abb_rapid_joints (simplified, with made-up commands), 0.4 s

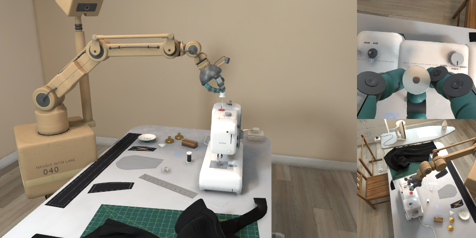R joints -53 50 89 0 56 120, 530 674 397, 34 45 -83, 44 -85 -28, 13, tips 0 -21 119, 18 10 121, -8 5 115. Torso joints 93. Camera 1688 -200 732, -83 47 -32, 49 87 -1
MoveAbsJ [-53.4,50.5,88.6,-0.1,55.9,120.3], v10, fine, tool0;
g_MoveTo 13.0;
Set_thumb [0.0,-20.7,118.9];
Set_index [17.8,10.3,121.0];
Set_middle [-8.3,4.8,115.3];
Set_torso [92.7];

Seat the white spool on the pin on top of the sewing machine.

MoveAbsJ [-53.4,50.2,89.9,-0.1,55.9,120.3], v20, fine, tool0;
g_MoveTo 0.0;
Set_thumb [0.0,-15.5,116.0];
Set_index [8.0,2.4,114.0];
Set_middle [-9.3,1.8,114.3];
